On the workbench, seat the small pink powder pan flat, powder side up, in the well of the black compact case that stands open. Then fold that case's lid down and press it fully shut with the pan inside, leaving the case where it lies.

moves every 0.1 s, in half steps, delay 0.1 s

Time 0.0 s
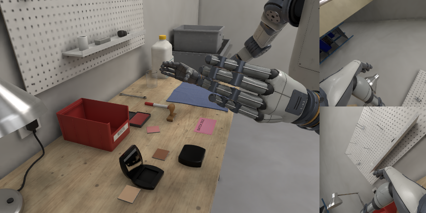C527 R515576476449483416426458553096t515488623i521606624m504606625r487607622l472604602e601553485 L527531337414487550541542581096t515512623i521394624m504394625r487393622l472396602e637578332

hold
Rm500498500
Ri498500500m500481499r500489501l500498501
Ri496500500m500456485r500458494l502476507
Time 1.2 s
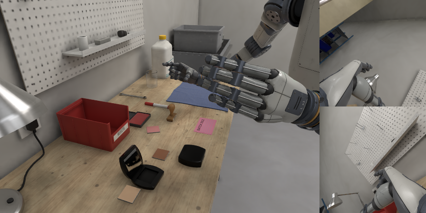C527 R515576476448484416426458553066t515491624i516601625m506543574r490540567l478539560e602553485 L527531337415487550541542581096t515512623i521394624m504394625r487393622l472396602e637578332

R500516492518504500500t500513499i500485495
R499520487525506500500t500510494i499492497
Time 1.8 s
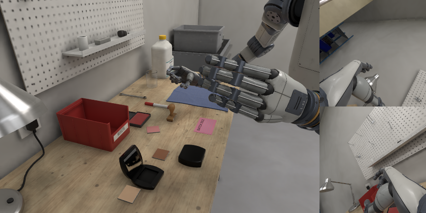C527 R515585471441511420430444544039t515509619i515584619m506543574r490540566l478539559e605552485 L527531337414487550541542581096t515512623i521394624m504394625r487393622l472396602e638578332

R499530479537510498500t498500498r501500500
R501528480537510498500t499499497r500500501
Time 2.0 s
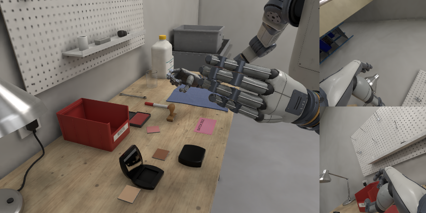C527 R515589469438522424431439539039t515509618i515584618m506544574r491540566l478539559e607552484 L527531337414487550541542581096t515512623i521394624m504394625r487393622l472396602e638578332

R499524479536510496500t500499498r499500500
R499518479536510494500m500499500
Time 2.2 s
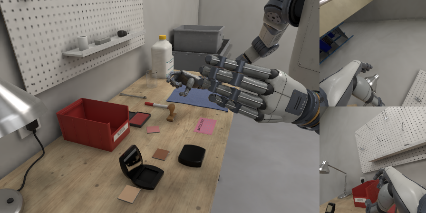C527 R514592467436533431431435533040t514509617i515585618m506544575r490540566l478539559e610552484 L527531337414487550541542581096t515512623i521394624m504394625r487393622l472396602e638578332

R497512479536510494500
R497508477536510494500
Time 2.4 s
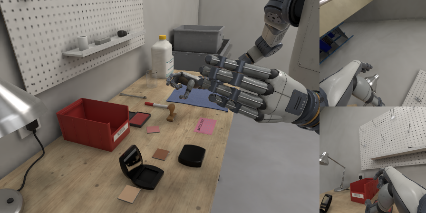C527 R514594465434543439431432526040t515509616i515585618m506543575r490540566l478539559e613551483 L527531337414487550541542581096t515512623i521394624m504394625r487393622l472396602e638578332

R497504477534510493500
R497504477534510493500
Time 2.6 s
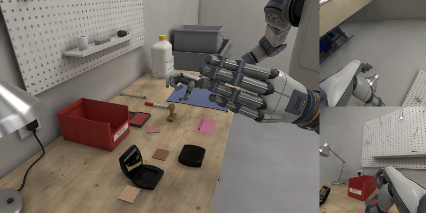C527 R514594463433553448430431519040t515509616i515585618m506543574r490540566l478539559e617551482 L527531337414487550541542581096t515512623i521394624m504394625r487393622l472396602e638578332

R495504478535510492500
R493502478535508490500
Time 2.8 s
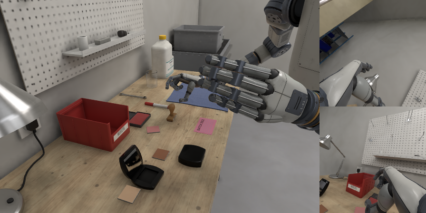C527 R513595461433561458429431513040t515509616i515585618m506543574r490540566l478539559e620552479 L527531337414487550541542581096t515512623i521394624m504394625r487393622l472396602e638578332

R491500477536508488500
R489500477534506485500
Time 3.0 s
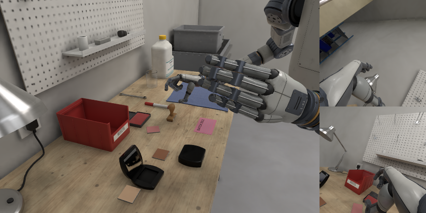C527 R512596459434569469426433506040t515509616i515585618m506543574r490540566l478539559e622553478 L527531337414487550541542581096t515512623i521394624m504394625r487393622l472396602e638578332

R486498478533504483500
R486498480531502480500
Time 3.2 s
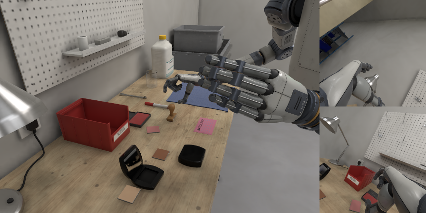C527 R511596457439576479422437499040t515509616i515585618m506543574r490540566l478539559e622553477 L527531337414487550541542581096t515512623i521394624m504394625r487393622l472396602e638578332

R483506484530500478500
R478520487530498476500
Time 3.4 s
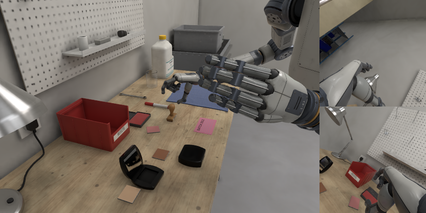C527 R510596456443581486419442494040t515509616i515585618m506543574r490540566l478539559e621553477 L527531337414487550541542581096t515512623i521394624m504394625r487393622l472396602e638578332

R477538491529498480500
R479552495527500488500
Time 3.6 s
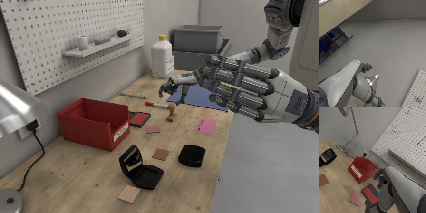C527 R507600455452587498413452486040t515509616i515585618m506543574r490540566l478539559e615555479 L527531337414487550541542581096t515512623i521394624m504394625r487393622l472396602e638578332

R484552498522500493500
R488542499515502495500
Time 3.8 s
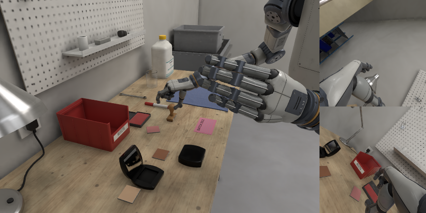C527 R505606455454589506412456483040t515509616i515585618m506543574r490540566l478539559e612559477 L527531337414487550541542581096t515512623i521394624m504394625r487393622l472396602e638578332

R492526500509502498500
R498512500
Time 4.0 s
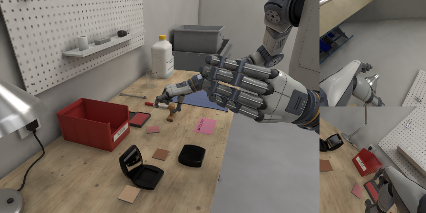C527 R504609456455589510411457482040t515509616i515585618m506543574r490540566l478539559e611561475 L527531337414487550541542581096t515512623i521394624m504394625r487393622l472396602e638578332

hold
R500500500
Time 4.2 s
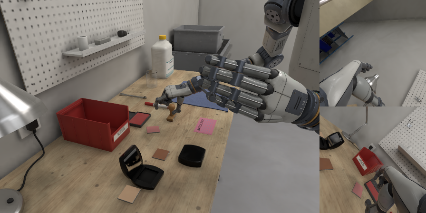C527 R504610456455589510411457482040t515509616i515585618m506543574r490540566l478539559e611561474 L527531337414487550541542581096t515512623i521394624m504394625r487393622l472396602e638578332

hold
R494504501499500496500
R484514500497500487500
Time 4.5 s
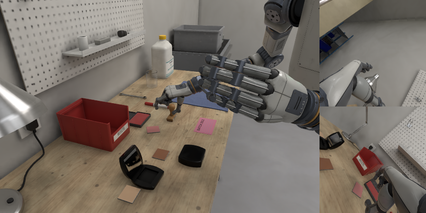C527 R504610456455589510411457482040t515509616i515585618m506543574r490540566l478539559e610561475 L527531337414487550541542581096t515512623i521394624m504394625r487393622l472396602e638578332

R474524498494500480500
R467530499494500474500
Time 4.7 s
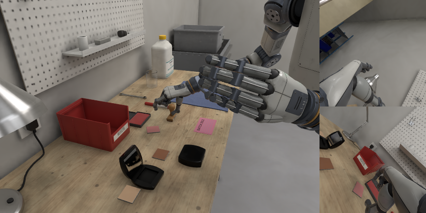C527 R502612455461592508409462483040t515509616i515585618m506543574r490540566l478539559e604560478 L527531337414487550541542581096t515512623i521394624m504394625r487393622l472396602e638578332

R463532500495500470500
R461532499495502470500
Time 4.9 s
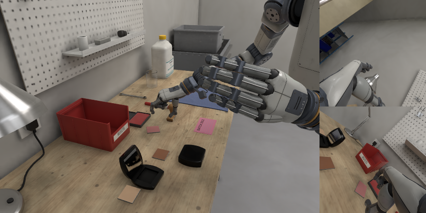C527 R499615455470595506406472483040t515509616i515585618m506543574r490540566l478539559e594557482 L527531337414487550541542581096t515512623i521394624m504394625r487393622l472396602e638578332

R463534500495502470500
R465538500493500470500e408470508
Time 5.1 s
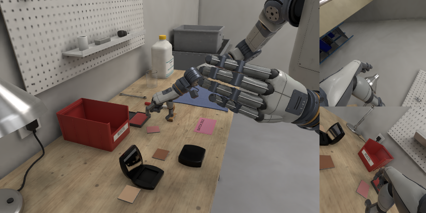C527 R495619455481598504403482485040t515509616i515585618m506543574r490540566l478539559e584555483 L527531337414487550541542581096t515512623i521394624m504394625r487393622l472396602e638578332

R473534502494500474500e424476499
R485530505496502481500e453490491
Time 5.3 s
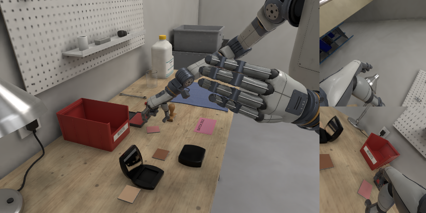C527 R491624454493600502401493485040t515509616i515585618m506543574r490540566l478539559e575552483 L527531337414487550541542581096t515512623i521394624m504394625r487393622l472396602e638578332

R496522501498502489500
R500508500499500496500
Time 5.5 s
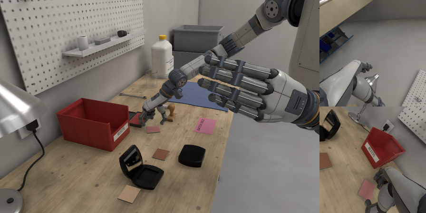C527 R491627455499600500401499486040t515509616i515585618m506543574r490540566l478539559e572552482 L527531337414487550541542581096t515512623i521394624m504394625r487393622l472396602e638578332

hold
R500500500
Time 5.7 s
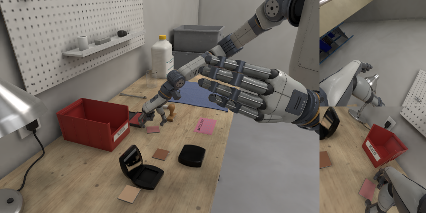C527 R491627455500600500401500485040t515509616i515585618m506543574r490540566l478539559e572552482 L527531337414487550541542581096t515512623i521394624m504394625r487393622l472396602e638578332

hold
R500502498
R499506494
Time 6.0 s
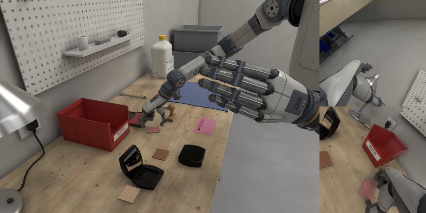C527 R491627454500600500401500485040t515509616i515585618m506543574r490540566l478539559e572552482 L527531337414487550541542581096t515512623i521394624m504394625r487393622l472396602e638578332

R500508492
R501508494
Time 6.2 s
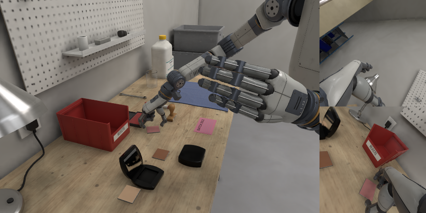C527 R491628454500600500401500485040t515509616i515585618m506543574r490540566l478539559e572553481 L527531337414487550541542581096t515512623i521394624m504394625r487393622l472396602e638578332

R500508498
R500510500
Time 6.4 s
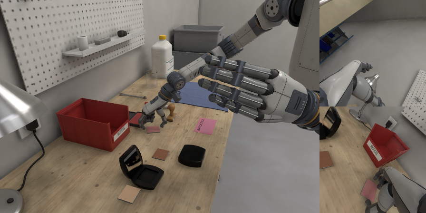C527 R491629453500600500401500485040t515509616i515585618m506543574r490540566l478539559e572554481 L527531337414487550541542581096t515512623i521394624m504394625r487393622l472396602e638578332

R500510500
R500510500
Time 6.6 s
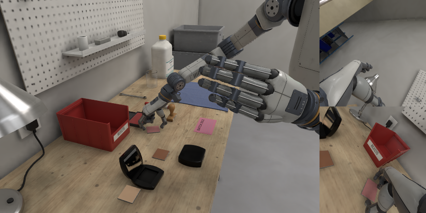C527 R491630453500600500401500485040t515509616i515585618m506543574r490540566l478539559e572554480 L527531337414487550541542581096t515512623i521394624m504394625r487393622l472396602e638578332

R502512500
R502500500i499501500
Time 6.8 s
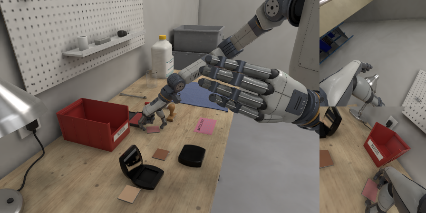C527 R490630453499600500401499485040t515508616i515584617m506543574r490540566l478539559e572554480 L527531337415487550541542581096t515512623i521394624m504394625r487393622l472396602e638578332

Ri499502500
hold
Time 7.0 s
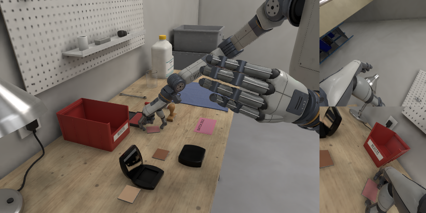C527 R491630453500600500401500485040t515508616i515585617m506543574r490540566l478539559e572554480 L527531337415487550541542581096t515512623i521394624m504394625r487393622l472396602e638578332

hold
hold
